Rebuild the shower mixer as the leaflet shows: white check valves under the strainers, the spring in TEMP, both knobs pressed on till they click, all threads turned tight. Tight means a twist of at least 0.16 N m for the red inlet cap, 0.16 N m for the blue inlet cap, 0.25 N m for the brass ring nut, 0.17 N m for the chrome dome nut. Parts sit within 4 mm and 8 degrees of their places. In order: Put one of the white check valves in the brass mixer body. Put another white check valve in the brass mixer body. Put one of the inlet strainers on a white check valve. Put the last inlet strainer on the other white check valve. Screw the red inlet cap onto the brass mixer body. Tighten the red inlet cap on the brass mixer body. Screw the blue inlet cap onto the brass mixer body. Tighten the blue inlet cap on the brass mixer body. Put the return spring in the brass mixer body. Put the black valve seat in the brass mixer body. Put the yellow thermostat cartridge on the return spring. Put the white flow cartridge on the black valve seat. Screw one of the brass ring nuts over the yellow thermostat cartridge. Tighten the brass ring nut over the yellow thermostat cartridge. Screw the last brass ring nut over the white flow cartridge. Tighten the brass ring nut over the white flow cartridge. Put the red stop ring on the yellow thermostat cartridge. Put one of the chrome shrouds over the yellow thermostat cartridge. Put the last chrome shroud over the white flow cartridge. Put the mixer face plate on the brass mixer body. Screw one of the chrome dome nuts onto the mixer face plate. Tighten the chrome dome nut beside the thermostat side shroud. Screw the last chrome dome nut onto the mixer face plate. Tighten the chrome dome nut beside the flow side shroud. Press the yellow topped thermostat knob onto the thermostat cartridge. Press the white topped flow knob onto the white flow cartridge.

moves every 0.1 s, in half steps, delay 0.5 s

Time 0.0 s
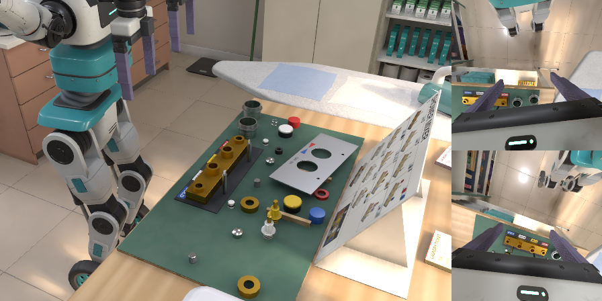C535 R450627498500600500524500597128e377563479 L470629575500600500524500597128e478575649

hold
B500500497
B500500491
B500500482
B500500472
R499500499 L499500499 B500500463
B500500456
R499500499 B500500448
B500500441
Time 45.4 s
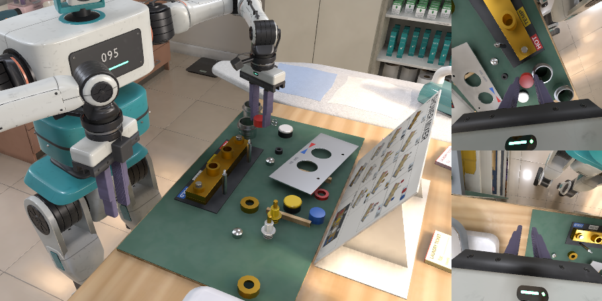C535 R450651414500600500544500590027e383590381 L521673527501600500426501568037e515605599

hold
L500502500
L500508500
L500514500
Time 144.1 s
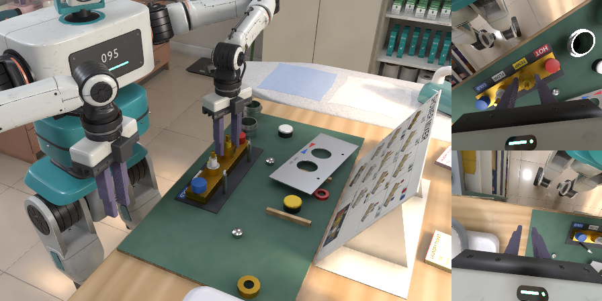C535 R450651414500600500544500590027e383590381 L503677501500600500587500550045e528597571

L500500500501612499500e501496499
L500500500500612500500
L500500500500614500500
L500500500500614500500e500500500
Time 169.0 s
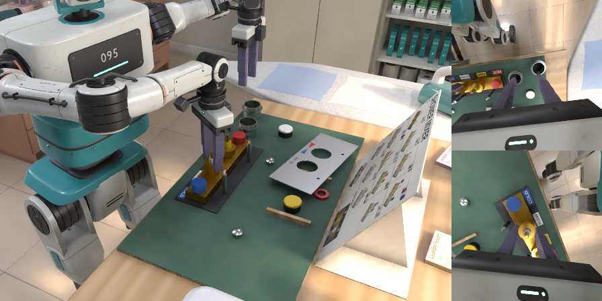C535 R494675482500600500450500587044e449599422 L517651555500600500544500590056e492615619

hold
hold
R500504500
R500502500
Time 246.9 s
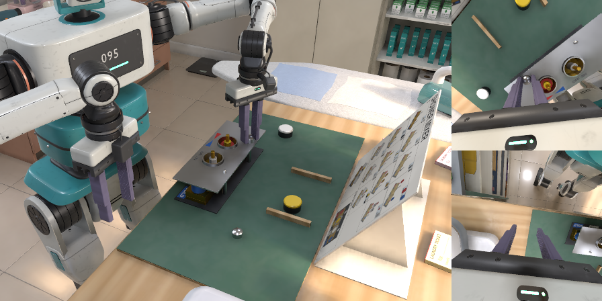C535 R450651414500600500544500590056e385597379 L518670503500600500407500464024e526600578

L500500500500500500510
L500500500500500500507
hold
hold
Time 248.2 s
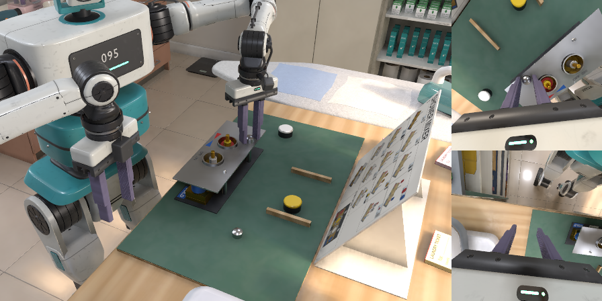C535 R450651414500600500544500590056e385597379 L518670503500600500420500440031e526599578

L501500499500384500500
L500502500500384500500e499492499
L500500500500386500500
L500498500500386500500
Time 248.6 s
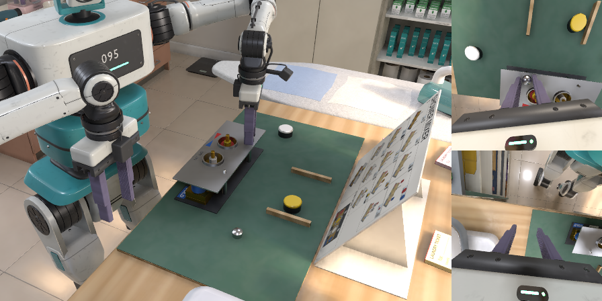C535 R450651414500600500544500590056e385597379 L518670504500600500506500400031e526598578

L500500500501386501500
L500502500501386501500e501496496
L500500500500386500500
L500500500500384500500
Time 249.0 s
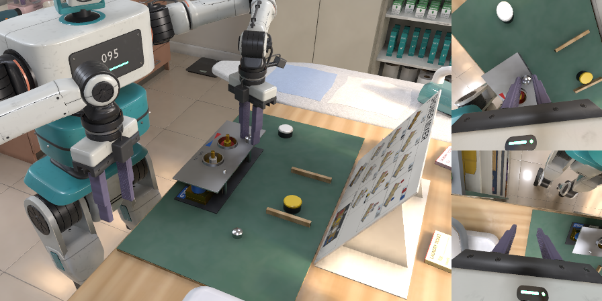C535 R450651414500600500544500590056e385597379 L518670503500600500580500440031e526597578

L499500501500384500500e499494501
L500500500500386500500
L500500500500386500500
L500500500500386500500e500496497
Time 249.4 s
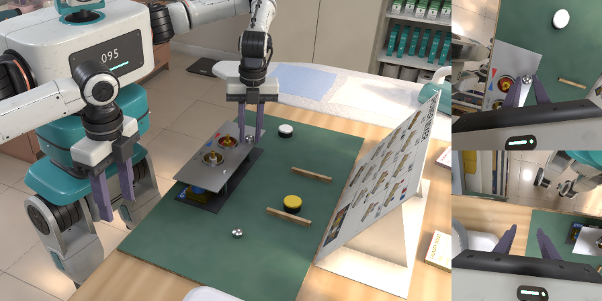C535 R450651414500600500544500590056e385597379 L518670503500600500597500523031e526597578

L500500500500386500500
L500500500500386500500e499490501
L500500500499386501500
L500498500500410500500
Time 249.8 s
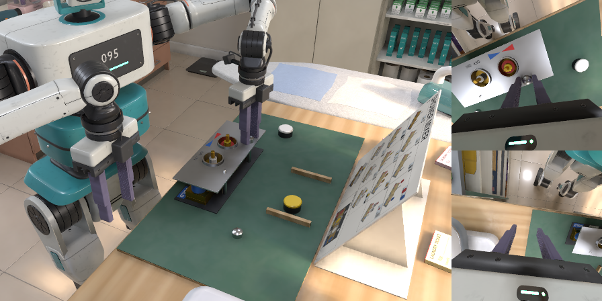C535 R450651414500600500544500590056e385597379 L518670503500600500545500589031e526596578

L500500500500456500500
hold
hold
hold
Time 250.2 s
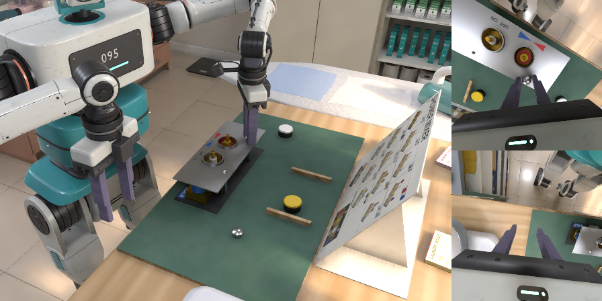C535 R450651414500600500544500590056e385597379 L518670503500600500461500592031e525595578

L500500500500502500469
hold
L500500500500500500500
hold
hold
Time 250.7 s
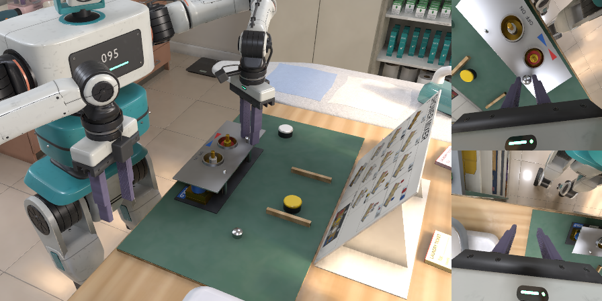C535 R450651414500600500544500590056e385597379 L518670503500600500444500583031e526595578

hold
L500500500500526500500
L500500500500572500500
L500500500500604500500e500500500
L500500500500614500500
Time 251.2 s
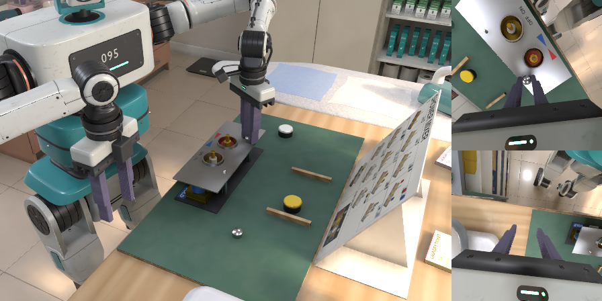C535 R450651414500600500544500590056e385597379 L518670503500600500444500583024e526595578

L500500500500614500500
L500500500500614500500
L500500500500614500500e500500500
L500500500500616500500
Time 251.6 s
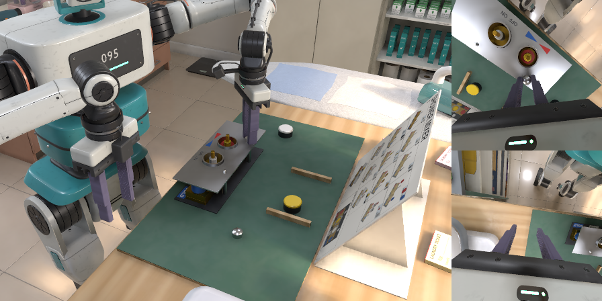C535 R450651414500600500544500590056e385597379 L518670503500600500487500599024e526595578

L500500500500616500500
L500500500500614500500e500500500
L500500500500614500500
L500500500500614500500
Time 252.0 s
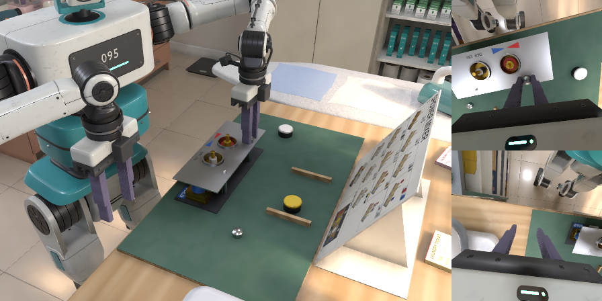C535 R450651414500600500544500590056e385597379 L518670503500600500568500574024e526596578

L500500500500616500500
L500500500500616500500e500500500
L500500500500614500500
L500500500500614500500
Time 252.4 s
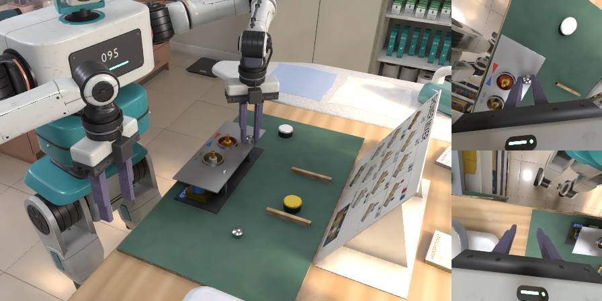C535 R450651414500600500544500590056e385597379 L518670503500600500600500495024e526597578

L500500500500614500500e500502500
L500500500500616500500
L500500500500616500500
L500500500500614500500e500500500
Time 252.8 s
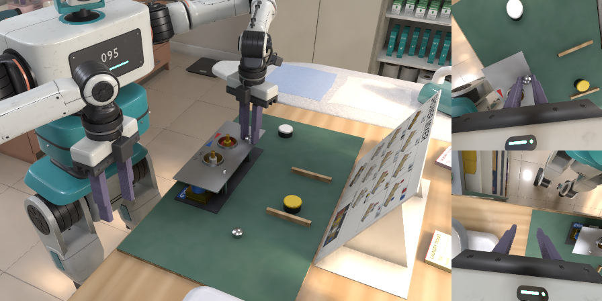C535 R450651414500600500544500590056e385597379 L518670503500600500560500420024e526597578

L500500500500614500500
L500500500500616500500
L500500500500616500500e500502500
L500500500500614500500
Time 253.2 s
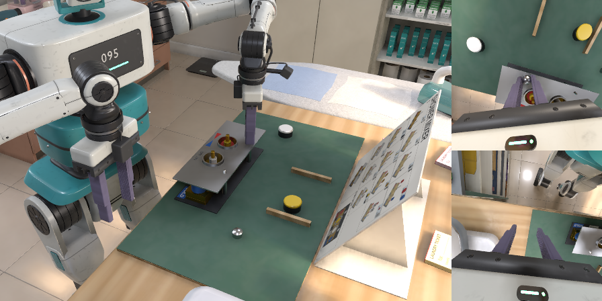C535 R450651414500600500544500590056e385597379 L518670503500600500478500403024e526599578

L500500500500588500500
L500500500500542500500
hold
hold
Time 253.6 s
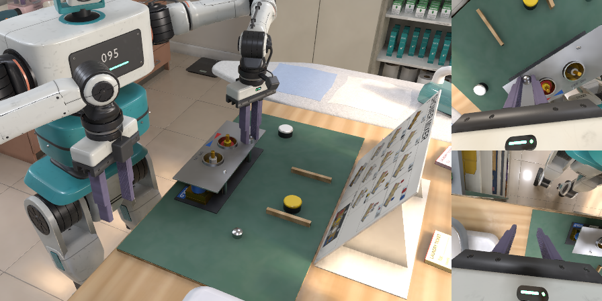C535 R450651414500600500544500590056e385597379 L518670503500600500411500455024e526599578

L500500500500500500510
L500500500500500500507
hold
hold
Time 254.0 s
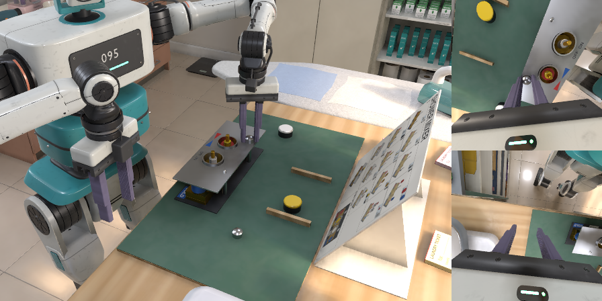C535 R450651414500600500544500590056e385597379 L518670503500600500400500493024e526600578

L500500500500492500500
L500500500500452500500e500496500
L500500500500408500500
L500500500500390500500e499492499
L500500500500386500500
L500500500500384500500
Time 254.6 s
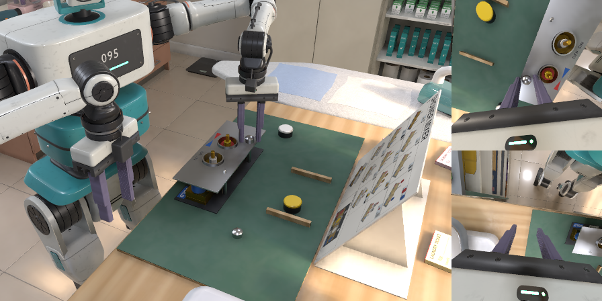C535 R450651414500600500544500590056e385597379 L518670503500600500400500492031e526600578

L500500500500386500500
L500500500500386500500e500494497
L500500500500384500500
L500500500500386500500
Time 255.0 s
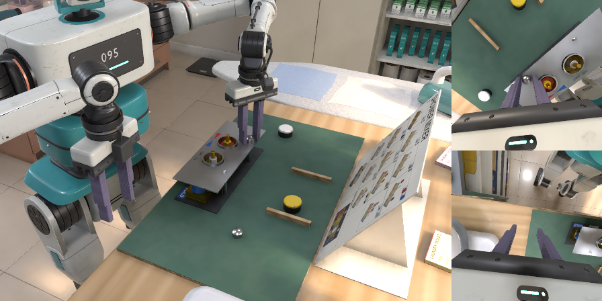C535 R450651414500600500544500590056e385597379 L518670504500600500427500432031e526598578

L500502500500386500500e500498497
L500500500500386500500
L500500500500386500500
L500500500501384501500e500492497
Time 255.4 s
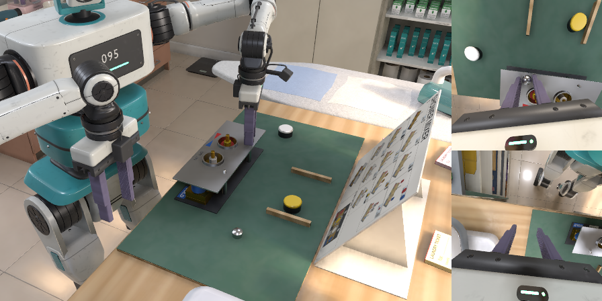C535 R450651414500600500544500590056e385597379 L518670503500600500505500400031e526598578

L500500500501384501500
L500500500500386500500
L500500500500386500500
L500500500500386500500e499490499
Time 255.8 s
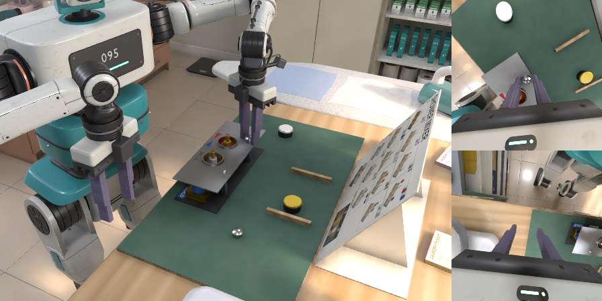C535 R450651414500600500544500590056e385597379 L518670503500600500580500440031e526598578

L500500500500386500500
L500500500500386500500
L500500500500384500500
L500500500500384500500e500494500
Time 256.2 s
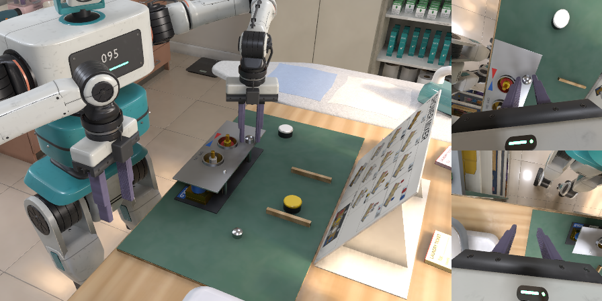C535 R450651414500600500544500590056e385597379 L518670503500600500597500523031e526597578

L500500500500386500500
L500500500500386500500
L500500500500394500500
L500500500500434500500e499494501
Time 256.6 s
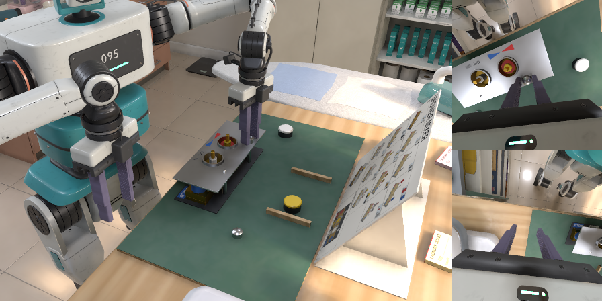C535 R450651414500600500544500590056e385597379 L518670503500600500545500589031e526596578

hold
L499500499500496500500
hold
L500500500
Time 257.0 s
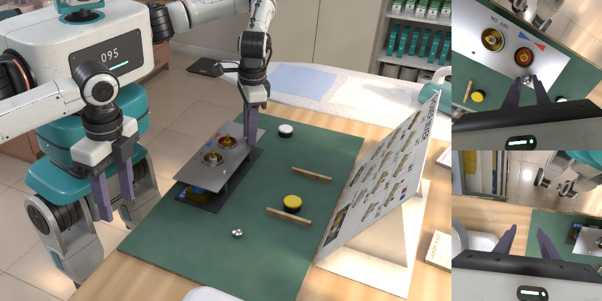C535 R450651414500600500544500590056e385597379 L518670503500600500461500592031e526595578

L500500500500502500469
hold
hold
hold
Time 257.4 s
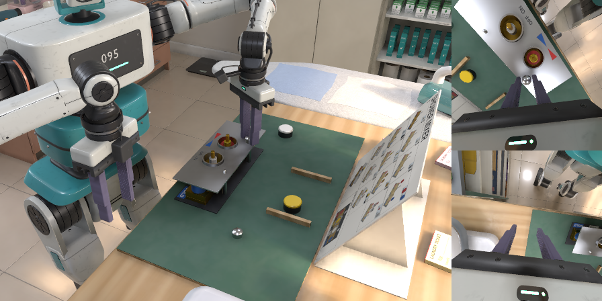C535 R450651414500600500544500590056e385597379 L518670503500600500444500583031e526595577

hold
hold
L500500500499508501500
L500500500499548501500
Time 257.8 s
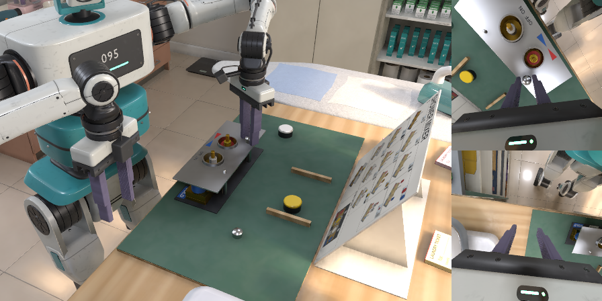C535 R450651414500600500544500590056e385597379 L518670503500600500444500583024e526595577

L500500500500590500500
L500500500500610500500e500498500
L500500500500614500500
L500500500500616500500
L501500499500616500500
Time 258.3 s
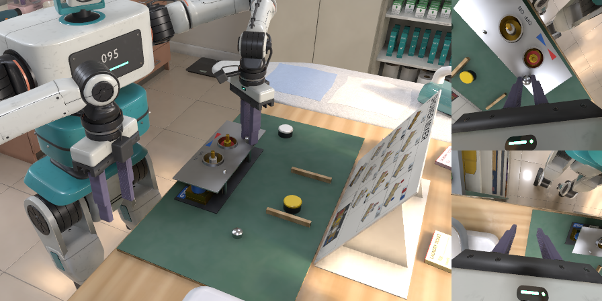C535 R450651414500600500544500590056e385597379 L518670503500600500447500585024e526595578

L501500499500614500500e501504499
L501500499500614500500
L501500499500616500500e500498500
L501500499500614500500
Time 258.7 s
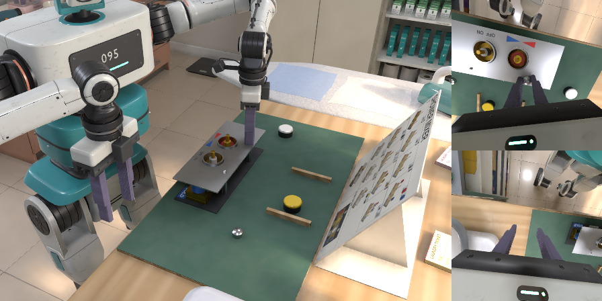C535 R450651414500600500544500590056e385597379 L518670503500600500531500595024e526596578

L500500500500614500500
L500500500500616500500
L500500500500616500500e500502500
L499500499500614500500
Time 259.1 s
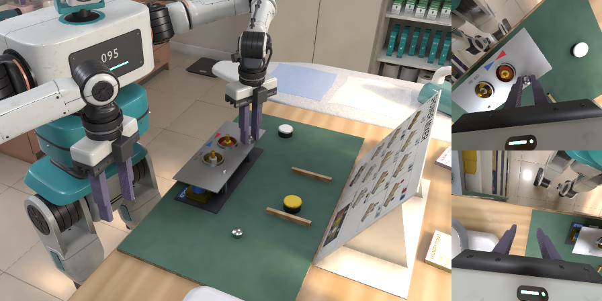C535 R450651414500600500544500590056e385597379 L518670504500600500593500537024e526596578

L499500499501614501500
L499500499501614501500e501502499
L499500499500616500500
L500500500500616500500e499496501
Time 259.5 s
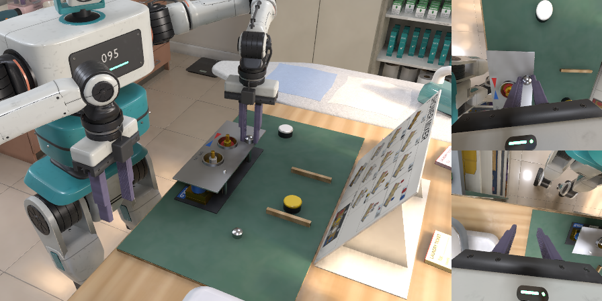C535 R450651414500600500544500590056e385597379 L518670504500600500588500453024e526598578

L500500500501614501500
L500500500501614501500
L500500500500614500500
L500500500500616500500e500502500
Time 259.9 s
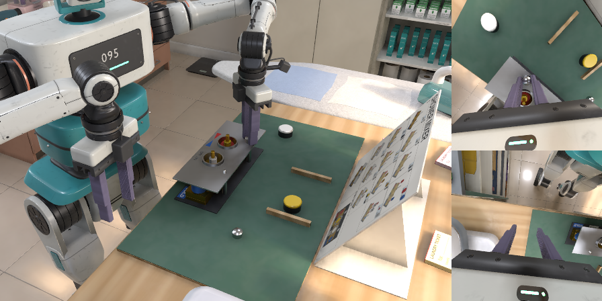C535 R450651414500600500544500590056e385597379 L518670503501600500521500402024e526598578

L500500500500616500500
L500500500500606500500
L500500500500566500500
L500500500500524500500
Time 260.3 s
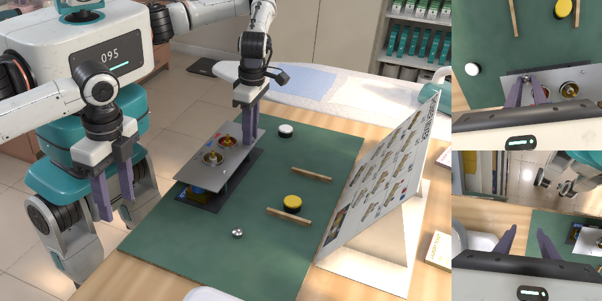C535 R450651414500600500544500590056e385597379 L518670503500600500438500421024e526599578

hold
hold
L500500500500500500510
L500500500500500500507
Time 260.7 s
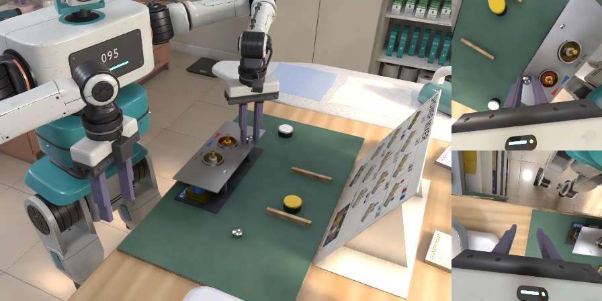C535 R450651414500600500544500590056e385597379 L518670503500600500401500489024e526600578

hold
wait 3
L500500500500492500500
L500500500500450500500e499490501
L500500500500408500500
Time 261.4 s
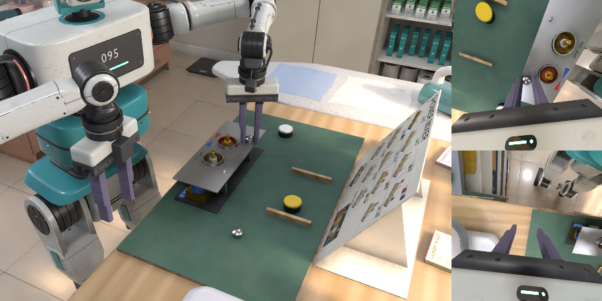C535 R450651414500600500544500590056e385597379 L518670503500600500400500494029e526600578

L500500500500390500500
L500500500500386500500
L500500500500384500500e500496500
L500500500500384500500
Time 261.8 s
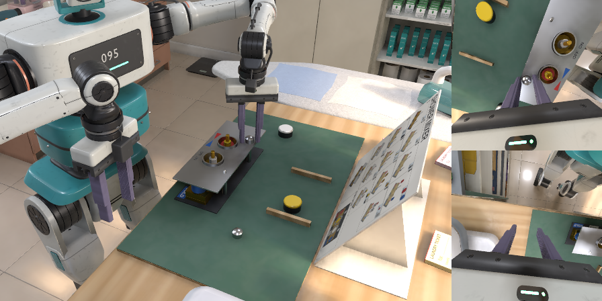C535 R450651414500600500544500590056e385597379 L518670503500600500401500487031e526599578

L500500500500386500500
L500500500500386500500e500496500
L500500500500386500500
L500500500500386500500
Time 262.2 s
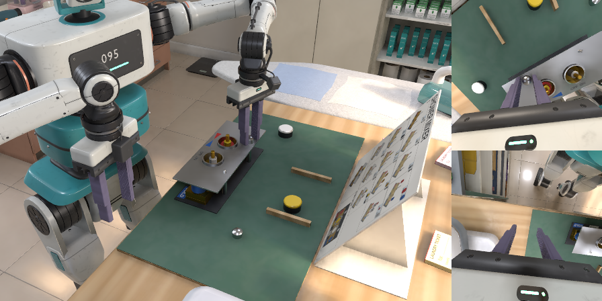C535 R450651414500600500544500590056e385597379 L518670503500600500443500418031e526599578

L499500501500386500500e499494499
L500500500500384500500
L500500500501384501500
L500500500501386501500e501496496
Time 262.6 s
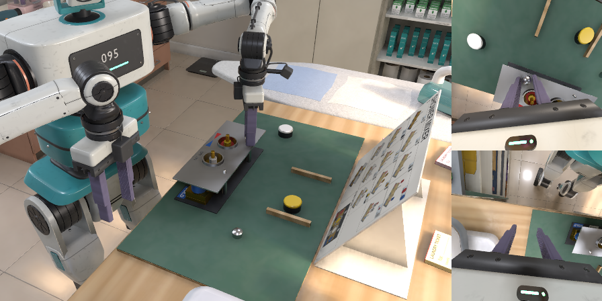C535 R450651414500600500544500590056e385597379 L518670503500600500527500404031e526598578

L500500500500386500500
L500500500500386500500
L500500500500386500500e499494501
L500500500500386500500
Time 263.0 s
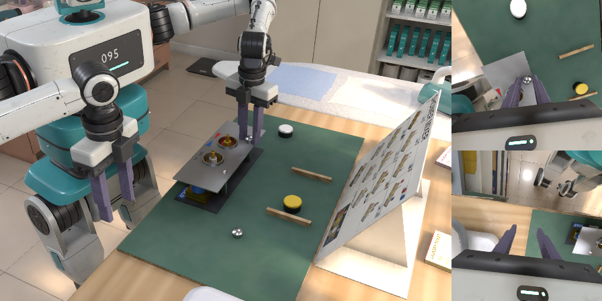C535 R450651414500600500544500590056e385597379 L518670503500600500591500459031e526598578

L500500500500386500500
L500500500500384500500e499492501
L500500500500384500500
L500500500500386500500
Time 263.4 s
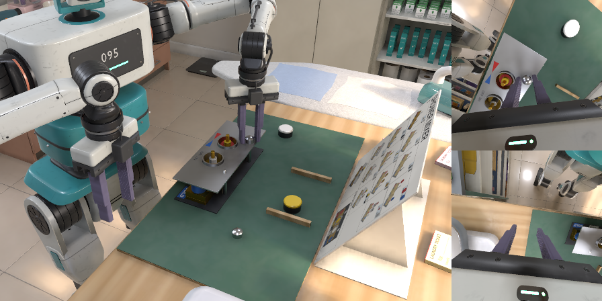C535 R450651414500600500544500590056e385597379 L518670503500600500590500543031e526597578

L500500500500386500500
L500500500500394500500e500496500
L500500500500434500500
L500500500500476500500
